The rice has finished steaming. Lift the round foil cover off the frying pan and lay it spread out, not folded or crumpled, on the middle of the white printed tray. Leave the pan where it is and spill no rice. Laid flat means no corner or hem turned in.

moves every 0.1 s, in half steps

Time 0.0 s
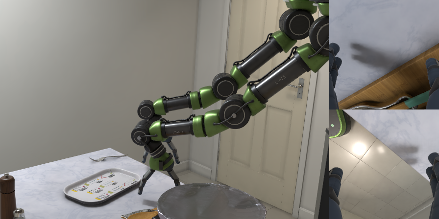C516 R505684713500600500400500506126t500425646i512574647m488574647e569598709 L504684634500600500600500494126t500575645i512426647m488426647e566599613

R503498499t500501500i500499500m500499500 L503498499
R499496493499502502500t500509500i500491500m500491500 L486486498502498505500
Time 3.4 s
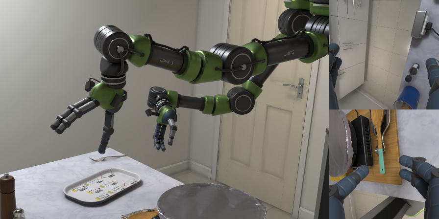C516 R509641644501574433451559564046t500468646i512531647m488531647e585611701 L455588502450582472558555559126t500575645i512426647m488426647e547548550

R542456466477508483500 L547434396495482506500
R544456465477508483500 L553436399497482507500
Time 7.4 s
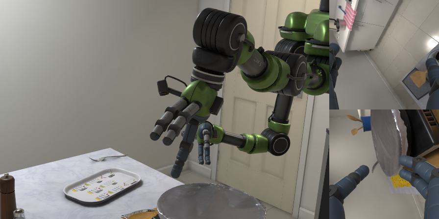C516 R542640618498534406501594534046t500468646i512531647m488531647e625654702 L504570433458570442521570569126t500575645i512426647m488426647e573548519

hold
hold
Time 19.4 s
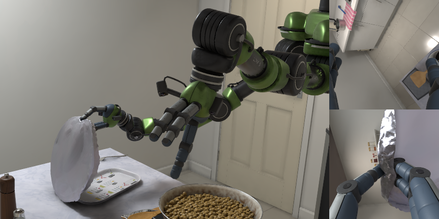C516 R432622648420500440500600500000t500495646i512504647m488505648e560617694 L504571433458570442521570569126t500575645i512426647m488426647e573548519

hold
R505498502
hold
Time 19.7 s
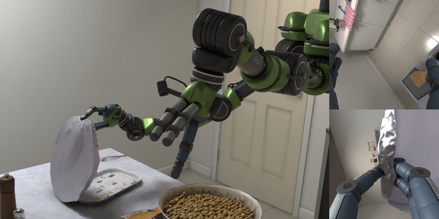C516 R432623648420500440500600500000t500495646i512504647m488505648e560617694 L504571433458570442521570569126t500575645i512426647m488426647e573548519

R508496502
hold
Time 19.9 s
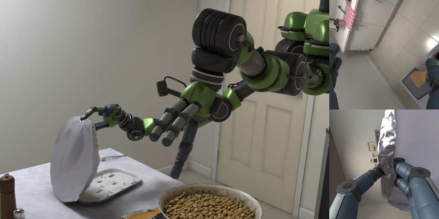C516 R432622648420500440500600500000t500495646i512504647m488505648e560617694 L504571433458570442521570569126t500575645i512426647m488426647e573548519

hold
hold
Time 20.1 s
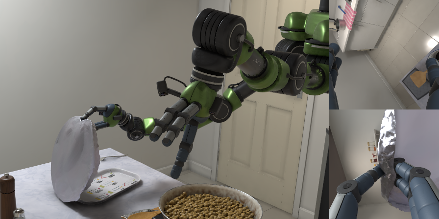C516 R433622648420500440500600500000t500495646i512504647m488505648e561618694 L504571433458570442521570569126t500575645i512426647m488426647e573548519

hold
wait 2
R525508518503502497500
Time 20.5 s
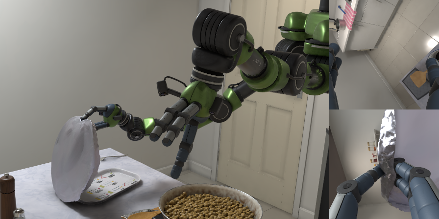C516 R433622648420500440500600500000t500495646i512504647m488505648e561618694 L504571433458570442521570569126t500575645i512426647m488426647e573548519

R548518535506502492500
R567530551508502486500
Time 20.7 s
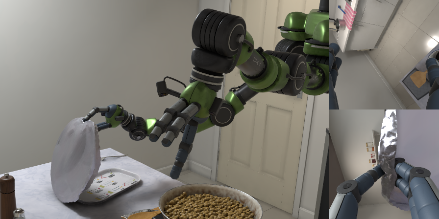C516 R436624650420503441503600502000t500495646i512504647m488505648e566625696 L504571433458570442521570569126t500575645i512426647m488426647e573548519

R575532556510500487500
R577542557511500485500
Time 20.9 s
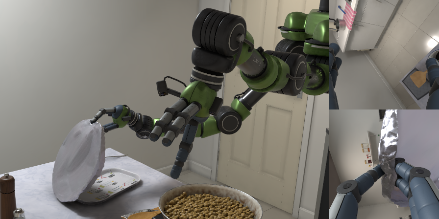C516 R442627655420509441507600505000t500495646i512504647m488505648e575633699 L504571433458570442521570569126t500575645i512426647m488426647e573548519

R575548556512500483500
R571554552512500483500
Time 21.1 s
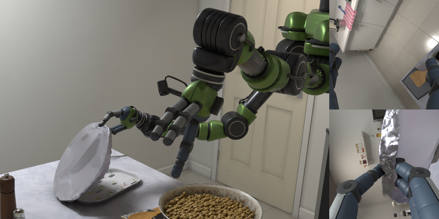C516 R449632660420516442512599509000t500495647i512504647m488505648e583639701 L504571433458570442521570569126t500575645i512426647m488426647e573548519

R569560551512500483500
R565564550512500483500
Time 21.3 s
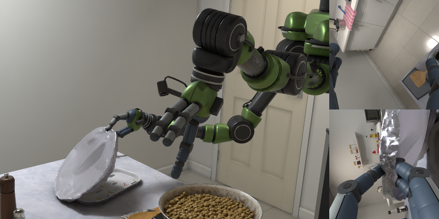C516 R456638665421522442518598513000t500495647i512504647m488505648e589643703 L504571433458570442521570569126t500575645i512426647m488426647e573547519

R563568549512500483500
R559572545512500483500
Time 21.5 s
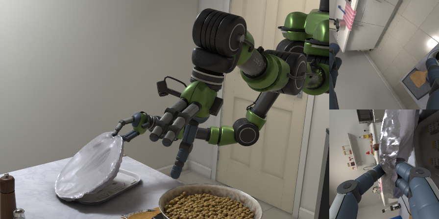C516 R460643668422527443522596516000t500495647i512504647m488505648e595646705 L504571433458570442521570569126t500575645i512426647m488426647e573547519

R556576541512500483500
R551580539512498483500
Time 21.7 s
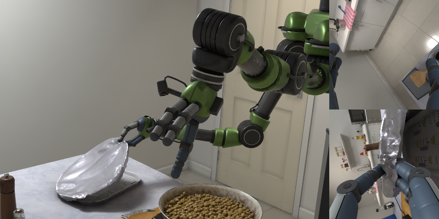C516 R465650672424533444527594520000t500495647i512504647m488505648e600648706 L504571433458570442521570569126t500575645i512426647m488426647e573547519

R547584537513498482500
R544588533513500482500
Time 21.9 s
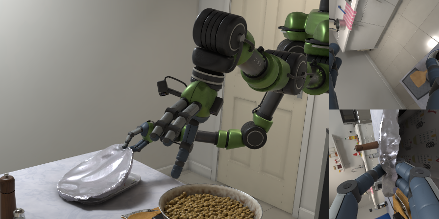C516 R471659676427541446533591524000t500495647i512504647m488505648e604650707 L504571433458570442521570569126t500575645i512426647m488426647e573547519

R539588529512500483500
R533584524512500483500
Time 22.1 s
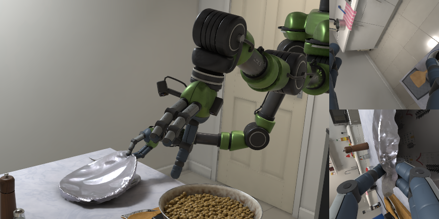C516 R474666679428546447537589527000t500495647i512504647m488505648e607651707 L504571433458570442521570569126t500575645i512426647m488426647e573547519

R526576521511500485500
R521566516510500487500
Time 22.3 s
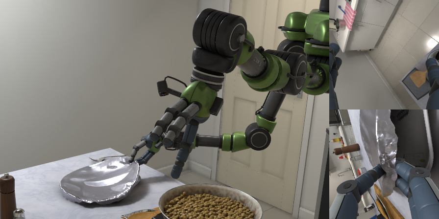C516 R477675681431552449542585531000t500495647i512504647m488505648e608651707 L504571433458570442521570569126t500575645i512426647m488426647e573547519

R517554512509500491500
R510534507
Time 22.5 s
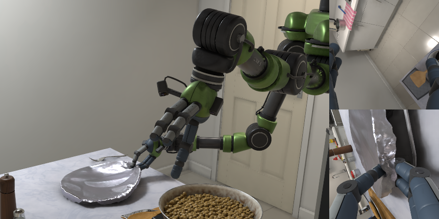C516 R478681682433556451545583533000t500495647i512504647m488505648e609651707 L504571433458570442521570569126t500575645i512426647m488426647e573547519

hold
hold
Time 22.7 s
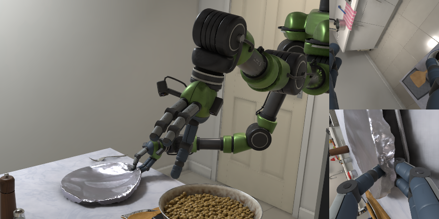C516 R479683682434557452546582534000t500495647i512504647m488505648e609651707 L504571433458570442521570569126t500575645i512426647m488426647e573547519

hold
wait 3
R499498502
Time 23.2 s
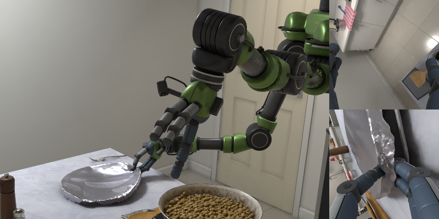C516 R479683682434557452546582534000t500495647i512504647m488505648e609651707 L504571433458570442521570569126t500575645i512426647m488426647e573547519

hold
hold
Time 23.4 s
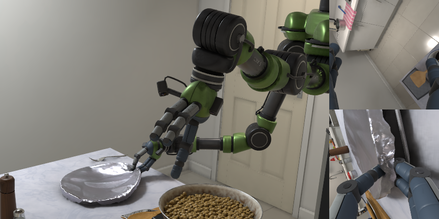C516 R478683682434557452546582534000t500495647i512504647m488505648e609651707 L504571433458570442521570569126t500575645i512426647m488426647e573547519

hold
R501494498503498493500m500489495
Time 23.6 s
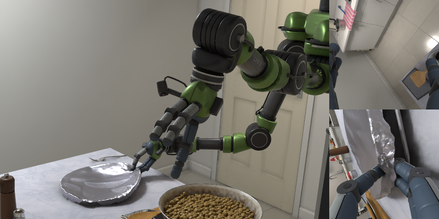C516 R478683682434557452546582534000t500495647i512504647m488505648e609651707 L504571433458570442521570569126t500575645i512426647m488426647e573547519

R499488497508498488500t500502497i500500498m500499497
R499486497509500484500t500484499i500518500m500517499
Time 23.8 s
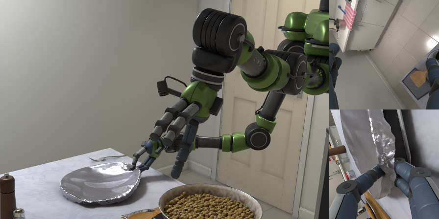C516 R478682682437562453549579537000t500495646i512505647m488505647e608651707 L504571433458570442521570569126t500575645i512426647m488426647e573547519

R500490500512500483500t500473500i500524500m500523500
R500492500512500483500t500474500i500529500m500529500
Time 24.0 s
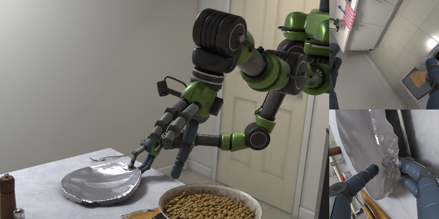C516 R478682682440567455553575540025t500478646i512520647m488520647e607651707 L504571433458570442521570569126t500575645i512426647m488426647e573547519

R499492502511500485500t500480500
R500494500510500487500
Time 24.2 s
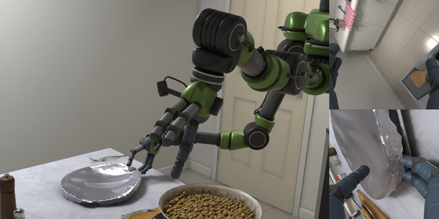C516 R478681682444571458557571542049t500467646i512533647m488533647e606650707 L504571433458570442521570569126t500575645i512426647m488426647e573547519

R500494500508500488500
R500496500507500490500
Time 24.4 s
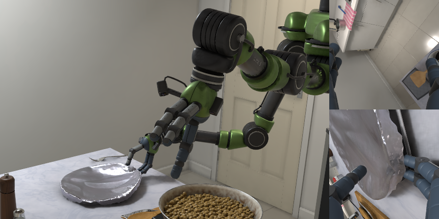C516 R478681681446573459559568544054t500464646i512535647m488535647e605650707 L504571433458570442521570569126t500575645i512426647m488426647e573547519

R501496503507502490500
R505496504
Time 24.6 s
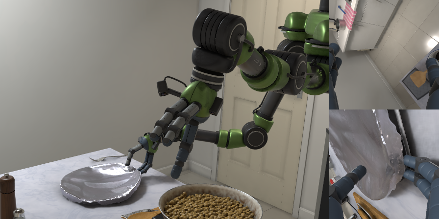C516 R478681682448576461561565545055t500464646i512535647m488536647e604650707 L504571433458570442521570569126t500575645i512426647m488426647e573547519

R508494506
R515494511
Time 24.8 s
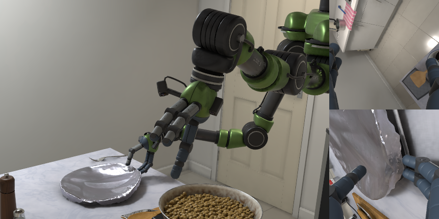C516 R478680682449577462562564545055t500464646i512535647m488536647e604650707 L504571433458570442521570569126t500575645i512426647m488426647e573547519

R520494514
R527494519
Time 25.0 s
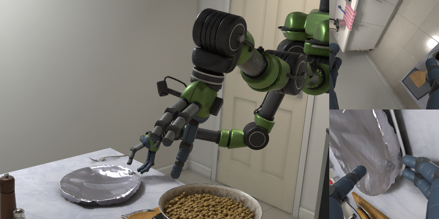C516 R480680683449577462562564545055t500464646i512535647m488536647e606650707 L504571433458570442521570569126t500575645i512426647m488426647e573547519

R531492523
R534490527499498502500
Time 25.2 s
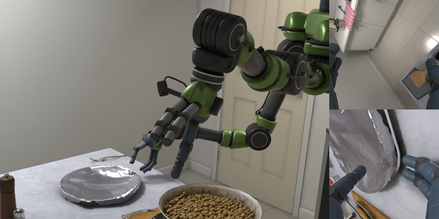C516 R482679685448577462562564545055t500464646i512535647m488536647e608651707 L504571433458570442521570569126t500575645i512426647m488426647e573547519

R538486528498498505500
R535468525493500510500
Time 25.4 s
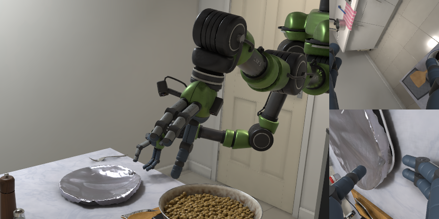C516 R486678688447575461560566545055t500464646i512535647m488536647e611652708 L504571433458570442521570569126t500575645i512426647m488426647e573547519

R531448523490500513500
R522422519485500519500
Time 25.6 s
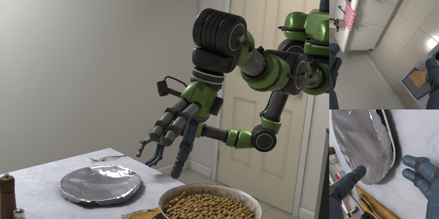C516 R488674689445573459558569543055t500464646i512535647m488536647e615653708 L504571433458570442521570569126t500575645i512426647m488426647e573547519

R518406515483500523500
R513406510483500523500
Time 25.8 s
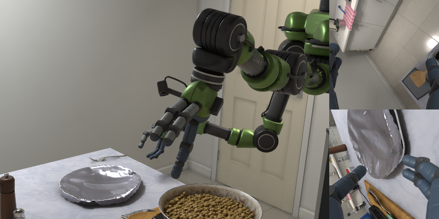C516 R490663690439565455552576538055t500463646i512535647m488536647e617653708 L504571433458570442521570569126t500575645i512426647m488426647e573547519

R510418507485500519500
R506448505
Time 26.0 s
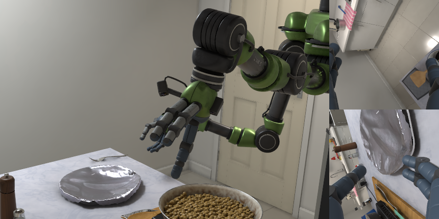C516 R490656691435559452548581535055t500463646i512535647m488536647e618653708 L504571433458570442521570569126t500575645i512426647m488426647e573547519

hold
R504492502499500502500
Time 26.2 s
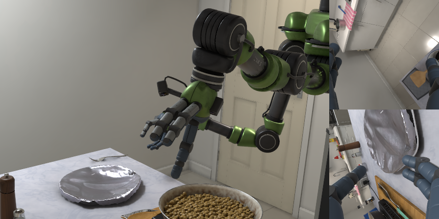C516 R490655691435558451547581534055t500463646i512535647m488536647e619653708 L504571433458570442521570569126t500575645i512426647m488426647e573547519

hold
hold
R501500503
